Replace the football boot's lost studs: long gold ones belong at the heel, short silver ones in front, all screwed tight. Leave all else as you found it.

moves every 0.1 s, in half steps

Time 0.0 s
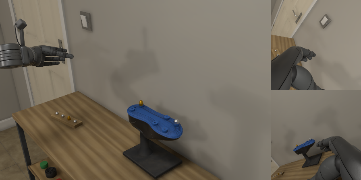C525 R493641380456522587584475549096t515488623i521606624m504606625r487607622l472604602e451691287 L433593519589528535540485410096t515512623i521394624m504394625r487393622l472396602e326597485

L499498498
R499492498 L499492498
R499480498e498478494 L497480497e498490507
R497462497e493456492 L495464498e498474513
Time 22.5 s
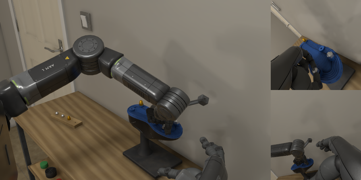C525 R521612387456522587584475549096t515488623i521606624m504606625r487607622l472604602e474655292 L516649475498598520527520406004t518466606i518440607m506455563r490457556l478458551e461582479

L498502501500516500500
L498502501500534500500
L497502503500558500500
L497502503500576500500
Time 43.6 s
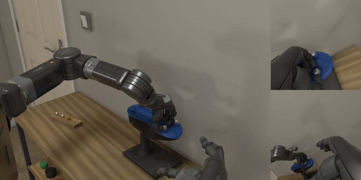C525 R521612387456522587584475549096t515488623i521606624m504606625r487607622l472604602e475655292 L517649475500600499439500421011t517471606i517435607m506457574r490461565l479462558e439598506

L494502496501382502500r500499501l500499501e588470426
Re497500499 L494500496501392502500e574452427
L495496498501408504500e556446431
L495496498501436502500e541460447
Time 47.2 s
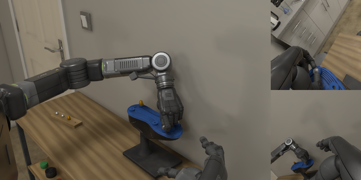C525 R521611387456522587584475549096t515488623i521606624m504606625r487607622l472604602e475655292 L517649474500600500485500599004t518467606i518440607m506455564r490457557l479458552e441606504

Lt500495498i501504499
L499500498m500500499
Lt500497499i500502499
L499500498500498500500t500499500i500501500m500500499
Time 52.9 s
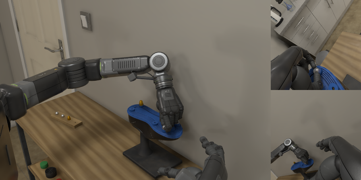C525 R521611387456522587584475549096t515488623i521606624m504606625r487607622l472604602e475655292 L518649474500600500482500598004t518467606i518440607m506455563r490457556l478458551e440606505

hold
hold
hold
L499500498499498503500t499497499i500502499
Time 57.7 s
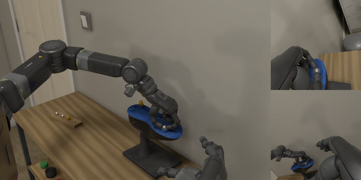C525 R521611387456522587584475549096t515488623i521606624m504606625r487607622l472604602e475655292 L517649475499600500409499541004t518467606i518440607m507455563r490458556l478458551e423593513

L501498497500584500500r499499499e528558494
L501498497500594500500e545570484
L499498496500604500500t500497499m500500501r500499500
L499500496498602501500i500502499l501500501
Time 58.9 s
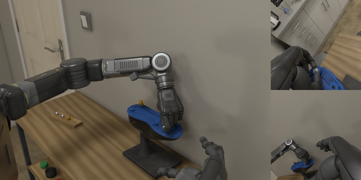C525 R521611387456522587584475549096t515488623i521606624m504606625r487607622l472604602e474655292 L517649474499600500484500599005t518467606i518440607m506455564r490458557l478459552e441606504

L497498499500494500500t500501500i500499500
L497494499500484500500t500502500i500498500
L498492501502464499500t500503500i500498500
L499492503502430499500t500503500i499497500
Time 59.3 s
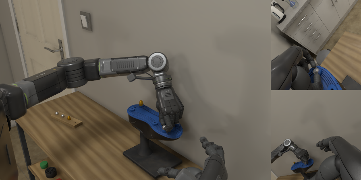C525 R521612387456522587584475549096t515488623i521606624m504606625r487607622l472604602e474655292 L518649474499600500467499594008t517470606i518438607m506455564r490458557l478459552e438606506

L497496503502402499500i499497500m500501502r500500502l500500502
L496496501499398498500m500501505l500500503e428480536
L496496499499402498500m500501507r500502506l500500503
L497496499499406498500i500499500m500501507l501502505
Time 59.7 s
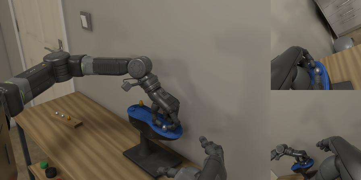C525 R521611387456522587584475549096t515488623i521606624m504606625r487607622l472604602e474655292 L517649475499600501415499552010t517471606i518435607m506456570r490459561l478459555e425603513

L497498499500408500500r500500504l501502503
L497498499500408500500m500500503r500500502l501501503
L496498499500406500500r500500502
L497496499501404497500
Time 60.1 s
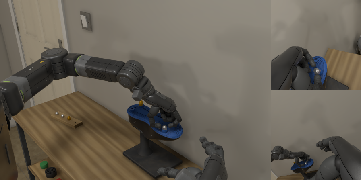C525 R521611387456522587584475549096t515488623i521606624m504606625r487607622l472604602e474655292 L517649475499600500400499491011t517471606i518435607m507457574r490460565l479461559e424600514

L497498499502396499500r500500502l500500501
L497500499502388499500
L496500499502384499500e581486454
L495500498503382501500
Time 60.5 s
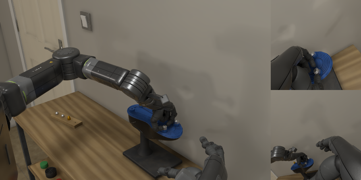C525 R521612387456522587584475549096t515488623i521606624m504606625r487607622l472604602e474655292 L516649475500600500434500424011t517471606i518435607m507457574r490459566l478461560e435598508

L495500498501382502500e591490434
L496502495501382502500e584470427
Re500502500 L494500496501394502500e570452428
L495496498503412501500e553448434
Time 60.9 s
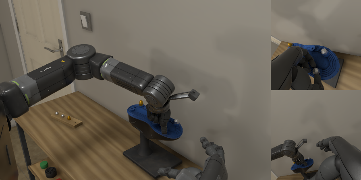C525 R521611387456522587584475549096t515488623i521606624m504606625r487607622l472604602e475655292 L516650475500600500504500400011t517471606i518435607m507457574r490459566l478461560e451593495

L497496497501444502500
L497496499501474502500e517488477
hold
hold
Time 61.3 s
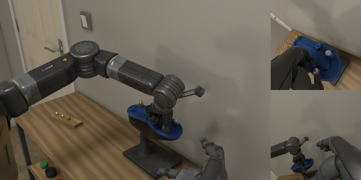C525 R521611387456522587584475549096t515488623i521606624m504606625r487607622l472604602e474655292 L516649474500600500522500403011t517471606i518435607m507457574r490459566l478461560e455589489

hold
L498498501500502500500t500496500i500503500e497490499
L498500501500504500500t500495500i500505500e496486499
L498498501500506500500e497488499
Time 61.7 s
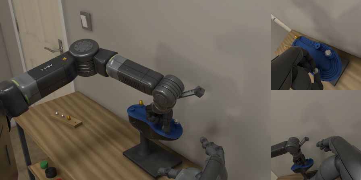C525 R521611387456522587584475549096t515488623i521606624m504606625r487607622l472604602e475655292 L516649474500600500521500402006t517468607i518438608m507457574r490459566l478461560e455587489

L496498501500506500500t500500499i500500499r500500499e499490498
L497498503500506500500t500498498i500501498m500500498r500500498l501500498e496492501
L497498503500516500500t501494496i501504497m500500497r500500497e490490508
L497498503498552501500t501492496i501506497m500500497r500500497l501500497
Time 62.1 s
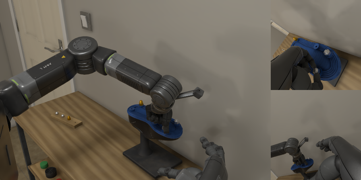C525 R521611387456522587584475549096t515488623i521606624m504606625r487607622l472604602e475655292 L516650474499600500511501401004t518467605i518440606m507456572r490460564l479461558e454585489

L499498504498590501500t501492497i501507498m500500497r500500497
L500498506497612499500t501491496m500500497r500500497l501500497
L499498504499620498500m500500497r500500497
L499500504499620498500m500500497r500500497l500500498
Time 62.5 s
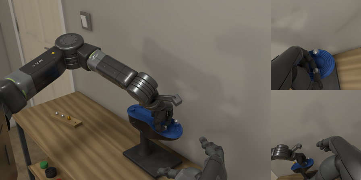C525 R521611387456522587584475549096t515488623i521606624m504606625r487607622l472604602e474655292 L516649475499600500439500420004t518467606i518440606m507456568r490460561l479461555e442585501

L501500504500620500500t500491496m500500497r500499497l500500498e411520561
L501500502500614500500t500492496m500500497l500500498
L501498502499606498500i501505498m500500497r500499498l500499498
L500500500497596499500t500493497r500499498e450518526
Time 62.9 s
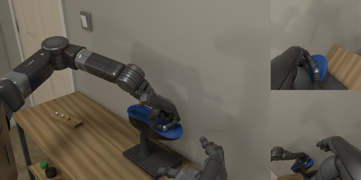C525 R521611387456522587584475549096t515488623i521606624m504606625r487607622l472604602e475655292 L517649475499600500401499485004t518467606i518440606m507456564r490459558l479460552e427589511

L500498500497588499500m500499498l500499499
L500498500499584498500t500494497l500499499
L500498500499584498500m500499499r499499499
Re499500498 L502498499499584498500i500504498l500499499e513546502
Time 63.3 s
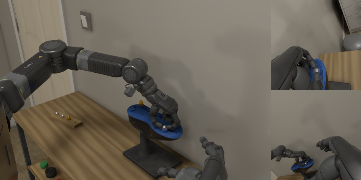C525 R521611387456522587584475549096t515488623i521606624m504606625r487607622l472604602e475655292 L517649475499600501409499541004t518467606i518440607m507455563r490458556l478459551e423593513

L501498497497584499500e526560495
L499498498498594501500e545570484
L499498498498604501500
L499500496497600499500i501506498r500499500
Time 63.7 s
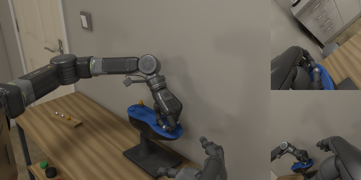C525 R521612387456522587584475549096t515488623i521606624m504606625r487607622l472604602e474655292 L517649475499600500453499588004t518466606i518439606m507455563r490458556l478458551e432605510

L499498496497586499500
L499498496500558500500t500493497
hold
L497498499500506500500t501494498
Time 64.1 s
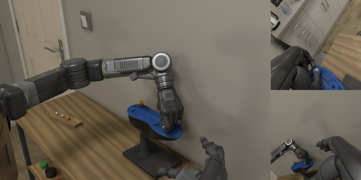C525 R521611387456522587584475549096t515488623i521606624m504606625r487607622l472604602e474655292 L517649474500600500485500599004t517467606i518440607m507455563r490457556l478458551e441606504

Li501505498
Lt501495498
Lt500497499i500503499
L497500499500498500500t500499500i500501500
L497498499500494500500t500501500i500499500
L498496501500484500500t500502500i500498500
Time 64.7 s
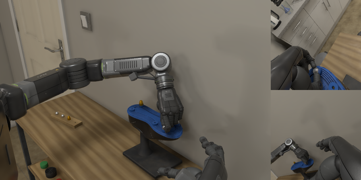C525 R521611387456522587584475549096t515488623i521606624m504606625r487607622l472604602e474655292 L517649474499600500482500598005t517468607i518439607m507455563r490457556l478458551e441606504

L498492501500466500500t500502500i500497500
L498494501502436499500t500503500i500497500e448490533
L496496501502410499500t500503500m500501502r500501502l500501501
L494496502500400500500i499498500m500501506r500502503l500501504
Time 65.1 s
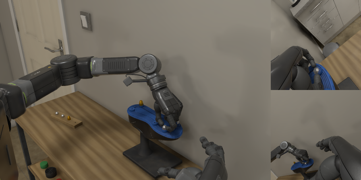C525 R521611387456522587584475549096t515488623i521606624m504606625r487607622l472604602e475655292 L517649475499600501439498579010t517471606i518436607m507456564r490457557l478459551e432605510

L496496501499402498500r500502507l500501503
L498498501499406498500m500500506r500500504l501501505e457474517
L497498499499410498500m500500506r500500503
L497500499500410500500r500500502l500500503
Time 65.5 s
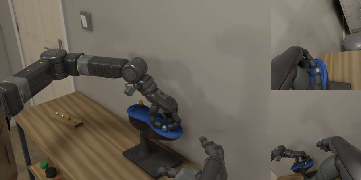C525 R521611387456522587584475549096t515488623i521606624m504606625r487607622l472604602e475655292 L517649475499600500404499527011t517471606i518435607m507456572r490459562l478460557e423601514

L497500497500408500500l500500502e508502497
L497500499502406499500r500500502
L496500499502400499500m500500501r500500502l501500501
L496498499502402499500l501500501
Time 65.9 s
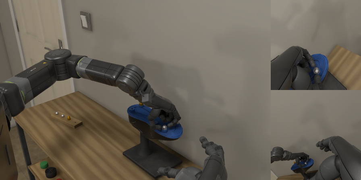C525 R521611387456522587584475549096t515488623i521606624m504606625r487607622l472604602e475655292 L516650475499600500407499462011t517471606i518435607m507456574r490459565l478460558e427600512

L497498499502414499500r500501501
L497498499502436499500r500501501l500501501e544490476
L497498499500466500500
hold
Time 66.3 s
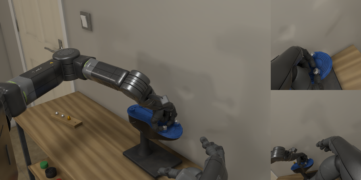C525 R521611387456522587584475549096t515488623i521606624m504606625r487607622l472604602e475655292 L516649475500600500427500431011t517471606i518435607m507456574r490460566l478461559e435599508

L496498501501498502500
L498498501
hold
hold
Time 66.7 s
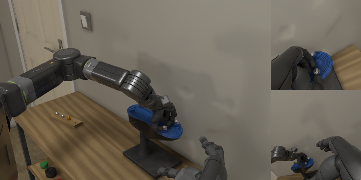C525 R521611387456522587584475549096t515488623i521606624m504606625r487607622l472604602e474655292 L516649475499600500428500431011t517471606i518435607m507456574r490460566l478461560e436599508

hold
L497498499500502500500t500495500i500504501
L497498499500504500500
L497498499500506500500i500505500
L499498498500506500500t500502500i501505500
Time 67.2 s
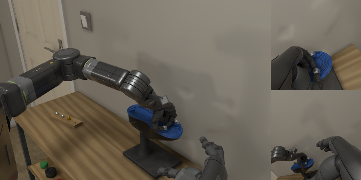C525 R521611387456522587584475549096t515488623i521606624m504606625r487607622l472604602e475655292 L516649475499600500426500433005t517468607i518439608m507456574r490460566l478461560e436599508

L500498500500506500500i501505500
L500498500500508500500t500500499i500502499
L497498499500516500500t501494497i501505496m500500498r500500498l501499498
L497498497499524498500t501489495i502509494m500500497r500500497
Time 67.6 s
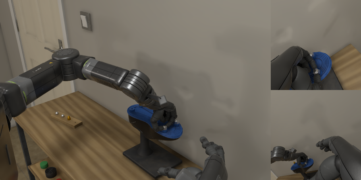C525 R521611387456522587584475549096t515488623i521606624m504606625r487607622l472604602e475655292 L517650475499600500422499438005t518469606i518441608m507456574r490460566l478461559e434599509

L499498498499540498500t501489495i502510494m500500497l501499497
L500496500500552500500t501488495i502512494m500500497r500500497
L500498500500560500500m500500497r500500497l500500498
L500498500500560500500i503513493m500500497l500500498
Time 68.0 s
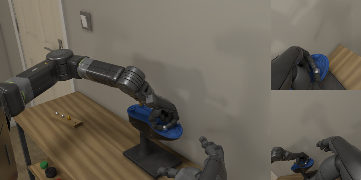C525 R521611387456522587584475549096t515488623i521606624m504606625r487607622l472604602e474655292 L517649475499600500406499466004t518467606i518441608m507456570r490460562l479460556e428601512

L500498500499560498500t501488494m500500497r500500497l500500498e471500513
L499498498499558498500
L501498496500556500500m500500497r500499497l500499498
L500498494500554500500
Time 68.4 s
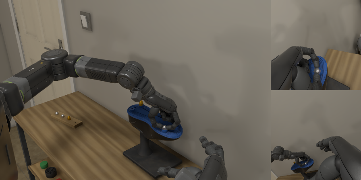C525 R521611387456522587584475549096t515488623i521606624m504606625r487607622l472604602e475655292 L517649476499600500400499506003t517467607i525442608m507456566r490460559l479460554e423601514

L498498494500552500500m500500497r500499498l500499498
L498498494500550500500
L498498494500546500500t503488493m500499498r500499498l500499498
L498498494500544500500
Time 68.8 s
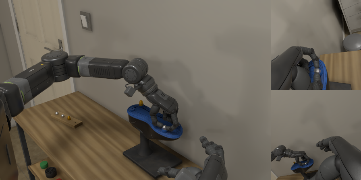C525 R521611387456522587584475549096t515488623i521606624m504606625r487607622l472604602e475655292 L518649475500600500408500539003t518467607i525442608m507456563r490459557l478459552e423603514

L496498495500540500500
L496500495500534500500r499498499
L496500495500522500500
L496500495
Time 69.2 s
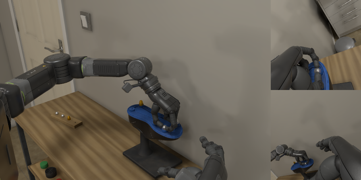C525 R521611387456522587584475549096t515488623i521606624m504606625r487607622l472604602e475655292 L518649475500600500419500558004t520467607i526442609m507455563r490457555l478458551e425605513

hold
Lt501488493i495513491
hold
Lt501493496i495510493
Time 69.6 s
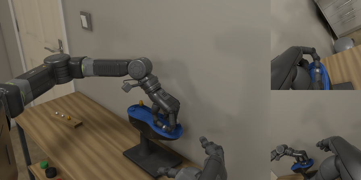C525 R521611387456522587584475549096t515488623i521606624m504606625r487607622l472604602e475655292 L517649475500600500419500559003t518467607i528444608m507455563r489457555l478458551e425605513

Lt501500500i497501500
Lt502502500i499497501
Lt501503500i501496501
Lt501503501i501496501
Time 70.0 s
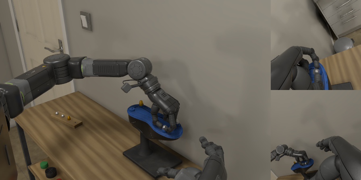C525 R521611387456522587584475549096t515488623i521606624m504606625r487607622l472604602e475655292 L517649475500600500420500559006t519469607i526441609m507455563r489457555l478458551e425605513

Lt500503500i501496500m500500501
Lt499505501i497494500m500501505r500501502l500501501
Lt498502499i494495499m500500506r500502506l501502505
Lt499500499i494497499m500500506r500502504l500502504
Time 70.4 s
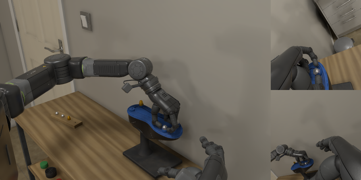C525 R521611387456522587584475549096t515488623i521606624m504606625r487607622l472604602e475655292 L518650475500600500419500559013t519473607i523435609m507456567r490458558l478459552e426605513

Lt499498499i495500499m499500506r500502507l501502506
Lm499501505
Li498500500r500501505l501501504
Lm500500502
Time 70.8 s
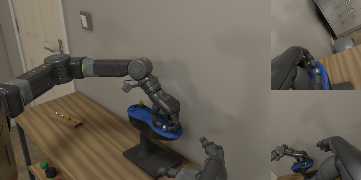C525 R521611387456522587584475549096t515488623i521606624m504606625r487607622l472604602e475655292 L517650475500600500419500559011t518472606i518435608m506457573r490460565l478461558e425605513

Li499500500
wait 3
L497498499500498500500
L497496499500494500500
L497494499500484500500
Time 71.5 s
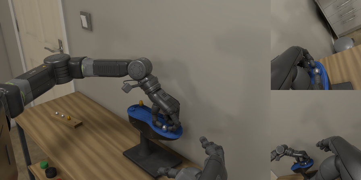C525 R521611387456522587584475549096t515488623i521606624m504606625r487607622l472604602e475655292 L517650475500600500418500558011t518471606i517435608m506456574r490460566l479461559e425605513

L497494499500472500500e491486503
L498496501502448499500
L496498501502426499500
L495500498500412500500e502500499
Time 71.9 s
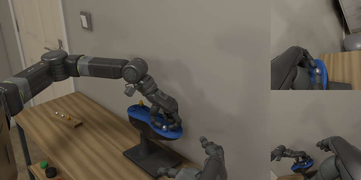C525 R521611387456522587584475549096t515488623i521606624m504606625r487607622l472604602e474655292 L517649475499600501404499528011t518471606i517435608m506456574r490460566l479461559e423602514

L495500498500404500500e519520493
L497498499500400500500
L497496499502408499500
L497496499502426499500
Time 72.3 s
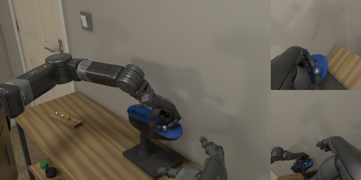C525 R521611387456522587584475549096t515488623i521606624m504606625r487607622l472604602e475655292 L517649475499600500407499464011t518471606i517435608m506456574r490460566l479461559e428604512

L497498499502456499500
L497498499
hold
hold
